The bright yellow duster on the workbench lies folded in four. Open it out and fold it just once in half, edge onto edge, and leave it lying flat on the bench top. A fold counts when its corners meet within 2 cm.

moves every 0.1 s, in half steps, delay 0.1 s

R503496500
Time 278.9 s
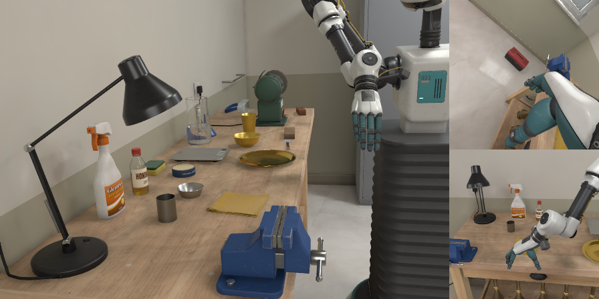C516 R596579530500600500477500403096t515488623i521606624m504606625r487607622l472604602e579480615

R504490502
R504474502e498484507
R504456502e501464507
R503442500498500501500e502450506
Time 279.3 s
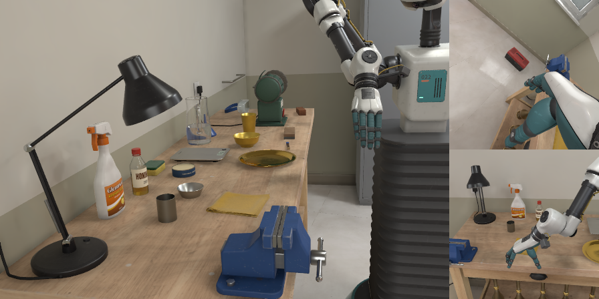C516 R596576530500600500477500403096t515488623i521606624m504606625r487607622l472604602e580479616

R504444502e504450505
R503452500e501456502
R502464499e492464496
Re485478491
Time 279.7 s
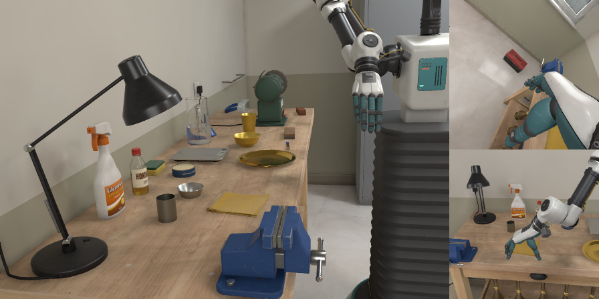C516 R596565530500600499477499403096t515488623i521606624m504606625r487607622l472604602e582469616

hold
hold
hold
R504494502
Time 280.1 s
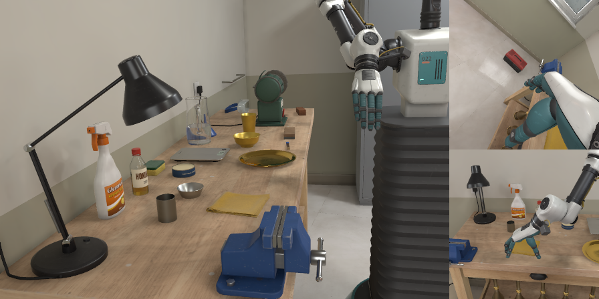C516 R595565530500600500477500403096t515488623i521606624m504606625r487607622l472604602e581466614

R504494502
hold
Ri501500500r500495501
Rm501500500r500472499l501485506
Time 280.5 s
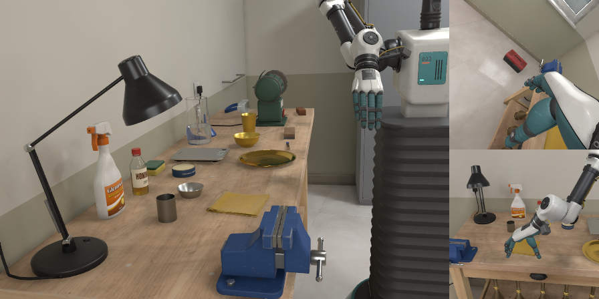C516 R596564530500600500477500403096t515488623i521606624m504606625r487607622l472604602e581466615

Ri502500500m502500500r501440477l505454502
Rr502441452l507437478
Rr505466447l506453454
Rr503492468l504481457
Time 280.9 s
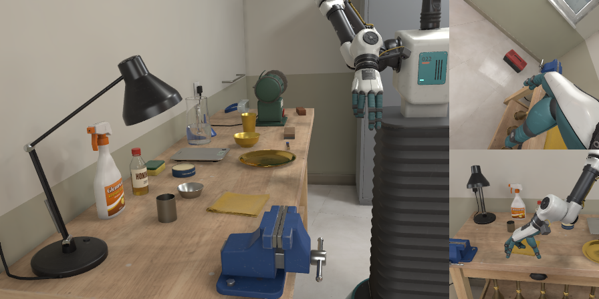C516 R595564530500600500477500403096t515488623i523605624m506606625r490542588l476546594e581466615

Rr500500492l500499478
Rr500500498l501500496
Rr499501498l501501498
R499494498
R489490496498500504500l500500498
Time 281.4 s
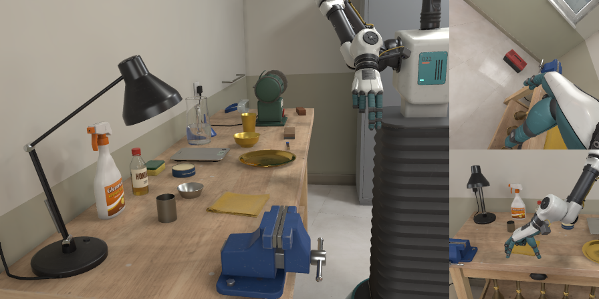C516 R596564530500600499477500403096t515488623i523606624m506606625r490540568l479538562e581466615

R478484492495500507500l500500499
R467476491493500511500
R454470488492502512500
R443466487491504515500
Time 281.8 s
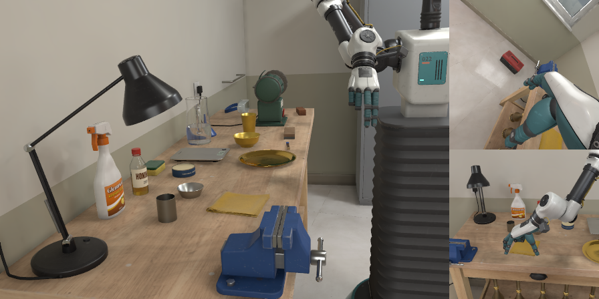C516 R591562528496600497477496403096t515488623i523606624m506606625r490541566l479539560e578467617

R432462488491504518500
R420456493491504520500
R409456499492506522500
R399456505493508523500
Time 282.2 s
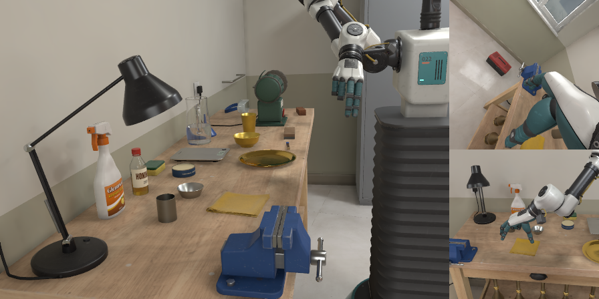C516 R577555526485598491476487404096t515488623i523606624m506606625r490541566l479539560e572471623

R390458514496512524500
R385462523500512523500
R381470534505514522500
R378482547512514521500
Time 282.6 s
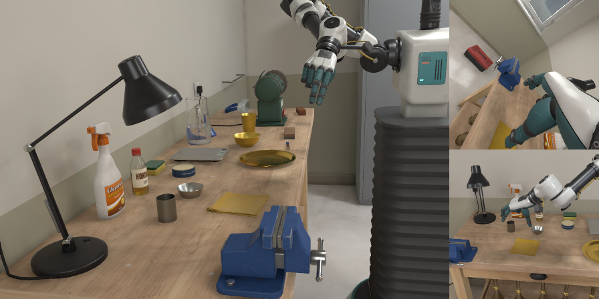C516 R555547528470595489472481406096t515488623i523606624m506606625r490541566l479539560e564481633

R383494556517514517500
R388508565521514514500
R394518570522512508500
R399522566518510501500
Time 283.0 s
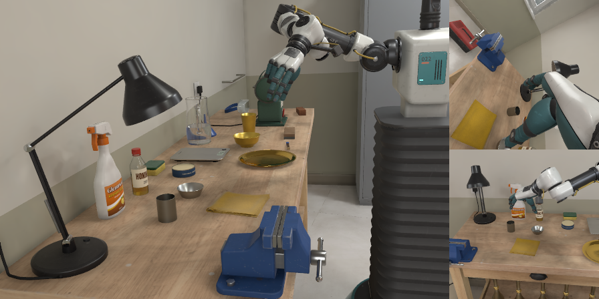C516 R530546538459591502465486407096t515488623i523606624m506606625r490541566l479539560e555496641

R400516558509508492500
R403512545500506487500
R409516537495504484500
R409528537495502484500
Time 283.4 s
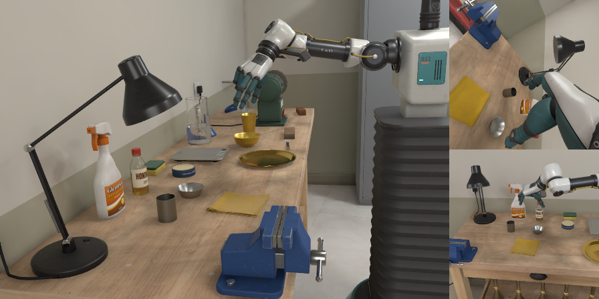C516 R510550550463592510460494409096t515488623i523606624m506606625r490541566l479539560e550516647

R412540538497498487500e493614482
R420554534500494487500e498616468
R435568527501490486500e505602455
R453576515503486487500
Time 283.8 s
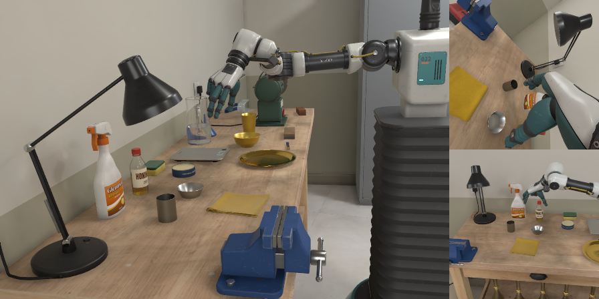C516 R493559557474596507460496408096t515488623i523606624m506606625r490541566l479539560e549536644

R473586501504482486500
R490588488503478485500
R507586477500474484500
R519580466499474486500
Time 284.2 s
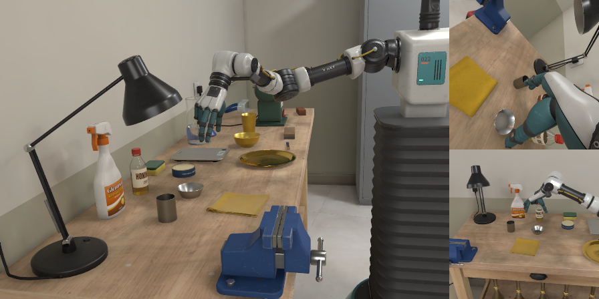C516 R486576557484598507471502404096t515488623i523606624m506606625r490541566l479539560e552551633

R530574461499472486500
R536566455498472488500
R540558455497472490500
R542548456497476493500
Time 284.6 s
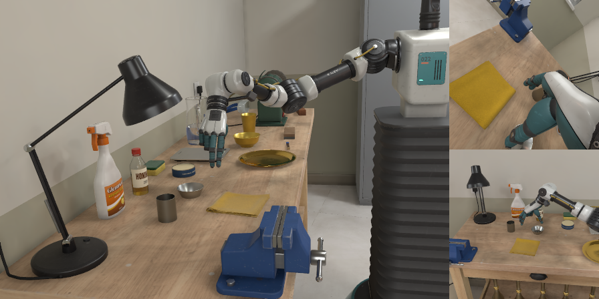C516 R491592549493600504490503401096t515488623i523606624m506606625r490541566l479539560e555559621

R541538459497478493500
R538530464498480494500
R533520471498484494500
R525512480497490497500
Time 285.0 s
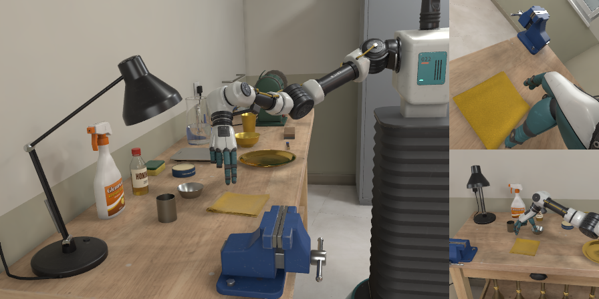C516 R498601541498600501506501400096t515488623i523606624m506606625r490541566l479539560e559562611

R517506489497494497500
R512502496
R506498501500498500500
hold
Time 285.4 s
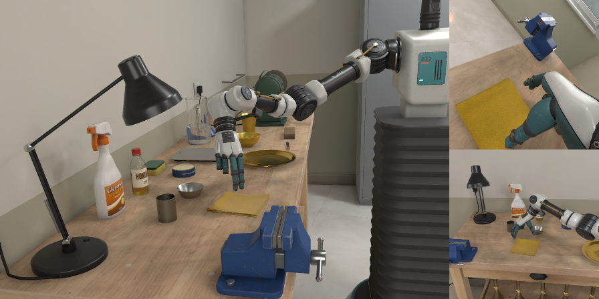C516 R502603537501600500512500401096t515488623i523606624m506606625r490541566l479539560e560562608

hold
R505494503
R505500503t500505501i500493501m500495500
R507520502498504501500
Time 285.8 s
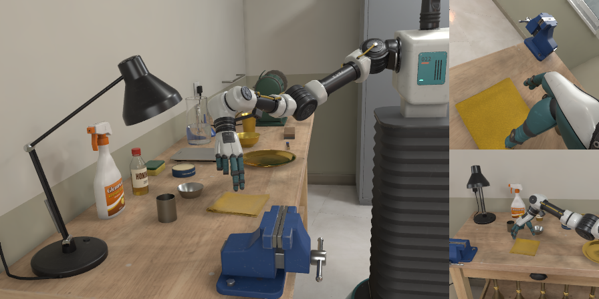C516 R502604537500600500512500401096t515488623i523606624m506606625r490541566l479539560e560562608

R511542501498506501500m500495500
R513554500497506500500t500503501m500499500
R511550501497506500500t500509502i500496501m500496501r500500499l500500499
R508542501t500502500i501499500m500499500l501500500
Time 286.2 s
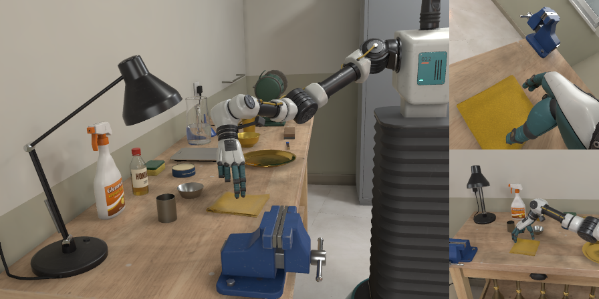C516 R503611537500600500509500400092t515493624i523599625m506601625r490541566l479539560e561566610

R508532501t500507501i500497501m500497500r500500499l500500499
R506524501500502500500t500511501i500495501m500494500r500500497l500500497
R504518502t500497500i500502500m500499500r500500501l500500501
R504516502t500494499r500500501l500500501
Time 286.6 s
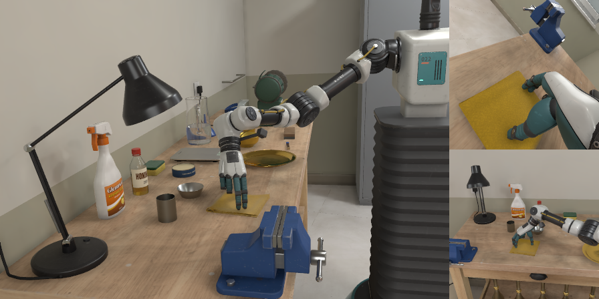C516 R504619537500600499507499400080t515501626i523595626m506597626r490540565l478539558e563568610

R505516503t500491498m500503500
R504516505t500493498i500502499
Rt500492498m501504500
hold
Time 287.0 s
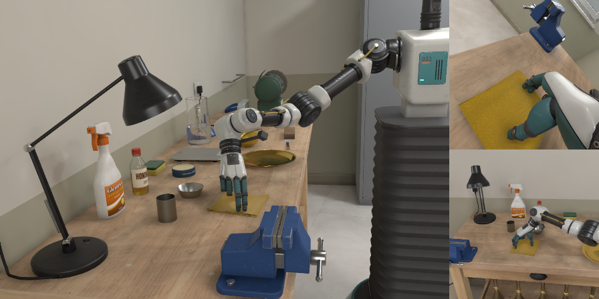C516 R504620537500600498506498400083t515499625i524598626m506596625r490540566l478539559e563568609

Rt501493498m500505500
hold
Rt501493498m500506500
R507512505i500501500
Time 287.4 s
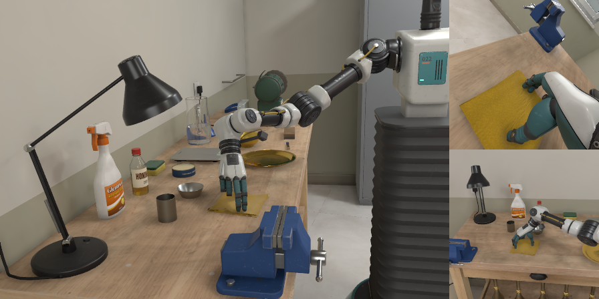C516 R503620537500600498506498400086t515496624i524598625m507596625r490540566l478539559e563568609

R507504505m500507501
R505498503
R505496503t500496500
Rt500500501i500499500
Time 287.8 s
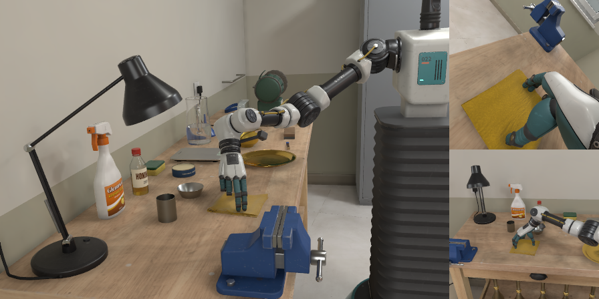C516 R503620537500600498506498400094t516491623i524599625m507600625r490540566l478539559e563568610

Rt500504501
Rt500506502m500503500
Rt500511502i500497501m500498500r500500499l501500499
Rt500515502i500494501m500493500r500500497l501500497
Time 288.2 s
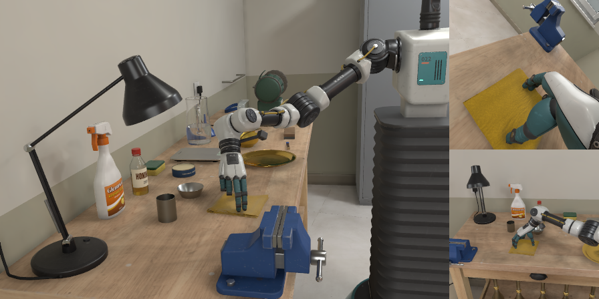C516 R504620537500600498506498400092t515494624i524598625m507603626r490540566l478539559e563569610

Rt500519501i500491501m500490500
Rt500516501r500500497
Rt500508500r500500497l501501498
R504500499500510500500t500501499l501501498
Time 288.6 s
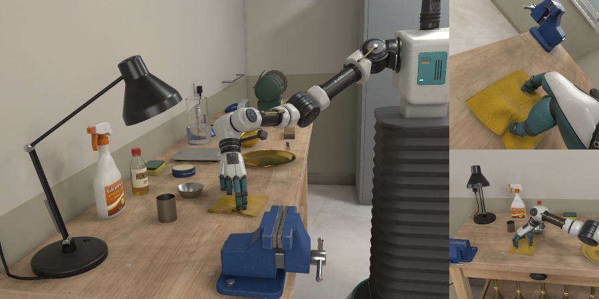C516 R504619537500600499506499400067t515510626i524589626m506594625r490540562l479539556e563568610

R503500497503524500500t500497499i500501499r500500497l500501498
R503500495503536500500i500500499l500500498
R503498495502540499500i500499499m500499500r500501498l500501499
R503498495500540500500r500501500
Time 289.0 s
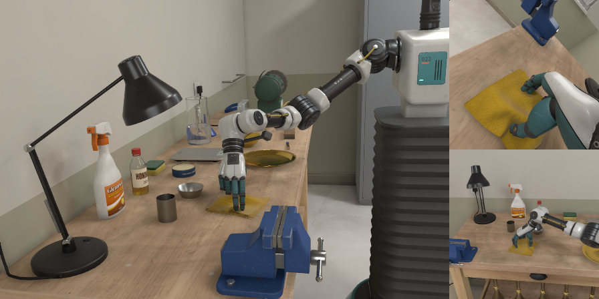C516 R504620536500600500490500401069t514507625i524589626m507593625r490540559l479540554e564571612

R502498496500540500500r500501502l500500502
R503498497500540500500m499499500r500500503
R503500497498540501500l500499503
R503498497498540501500t501499499r500500502
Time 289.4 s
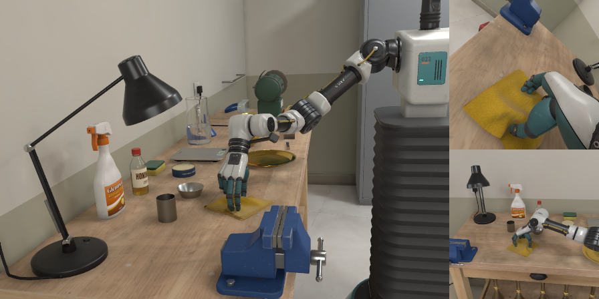C516 R503620535500600500464500407068t514507625i524588625m507592625r490541561l478540555e566576616

R502498496498542501500r500500502
R502498496500542500500t501500500l501499501
R503498495500540500500t500501500i500499500m500498500
R503498497500540500500r500500501l500500501
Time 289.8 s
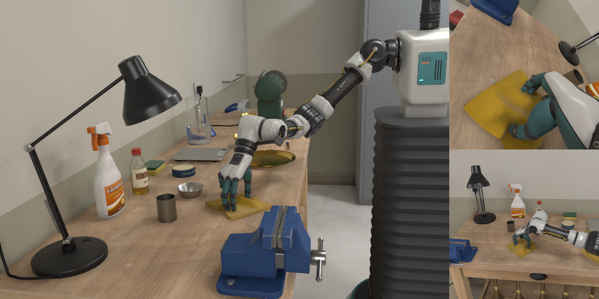C516 R503620534499600499440499420069t515506624i524588625m506592625r490541564l479539557e569580616

R503498497500540500500l500500501
R503498497500540500500
R502498496500540500500t501501500i500499500
R502498496500540500500
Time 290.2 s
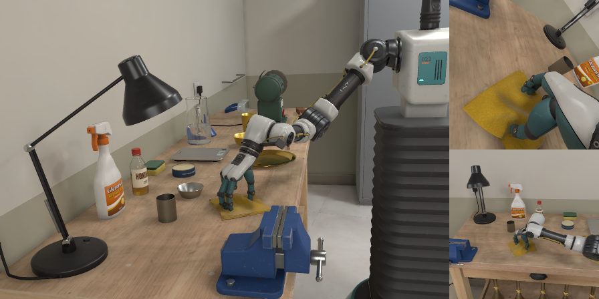C516 R503620533499600499421499439067t514507624i524587625m506591625r490541564l479539558e572582612

R502498496501540502500
R503498497501540502500m500499500
R503498497500540500500t501501500
R503498497500540500500
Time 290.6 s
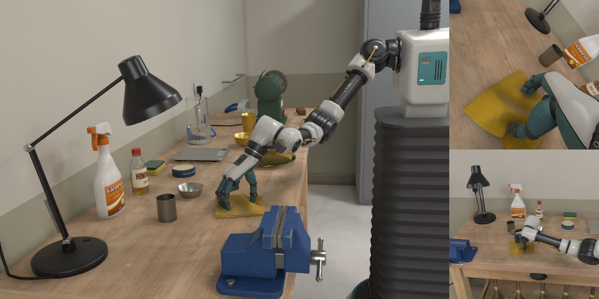C516 R503620532499600499407498463066t514507624i523586625m506590625r490541564l479539558e577584605

R502498496500540500500i500499500
R502498496500540500500
R503498497500540500500
R503498497500540500500t500501500m500499500
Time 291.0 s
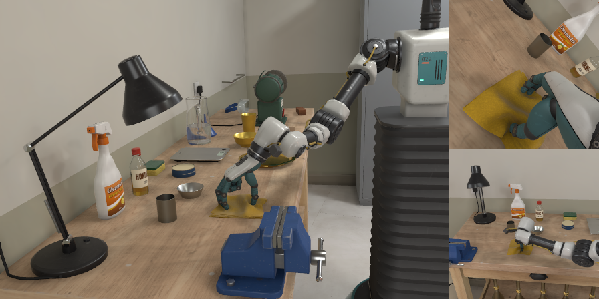C516 R503620531499600499401499489065t515508624i523586625m506590625r490541564l479539558e580582597

R502498499502540499500
R502498499502528499500
R503498500501514502500t501501500
Ri500499500
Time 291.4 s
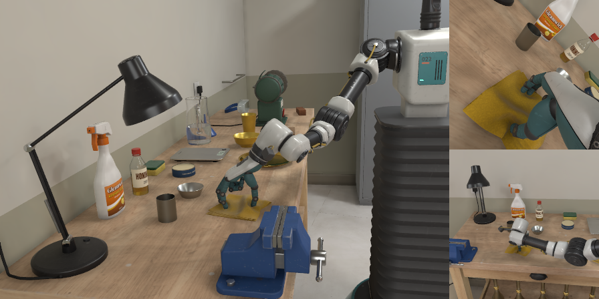C516 R503620531499600500401499511065t514508624i523585625m507590625r490541564l479539558e582578589

R503498503500500500500
Rt501501500m500499500
hold
R503490500500496500500
